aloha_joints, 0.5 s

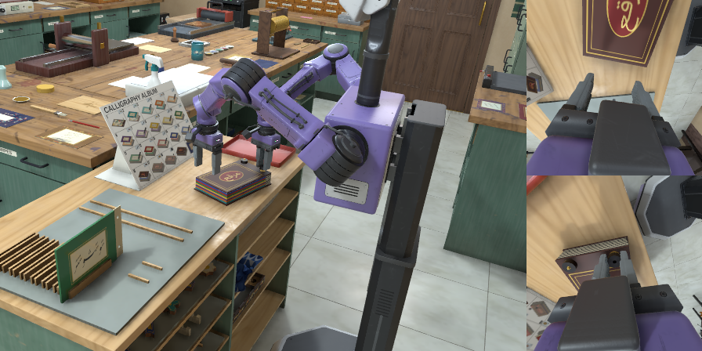R joints 123 54 43 127 -65 -75 -163, 396 -211 872, 0 1 -100, -93 37 0, 23. L joints 124 0 42 82 -20 -67 -42, 519 -2 923, -2 -5 -100, -94 34 0, 71. Torso joints 729. Base. Camera -96 1331 1614, 27 -86 -44, -94 -34 8
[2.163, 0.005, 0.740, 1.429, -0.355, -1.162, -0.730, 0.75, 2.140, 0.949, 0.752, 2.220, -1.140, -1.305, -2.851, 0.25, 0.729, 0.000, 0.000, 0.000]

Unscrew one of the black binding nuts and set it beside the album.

[2.160, 0.003, 0.738, 1.429, -0.358, -1.158, -0.731, 0.75, 2.210, 0.983, 0.742, 2.238, -1.076, -1.353, -2.618, 0.00, 0.731, 0.000, 0.000, 0.000]
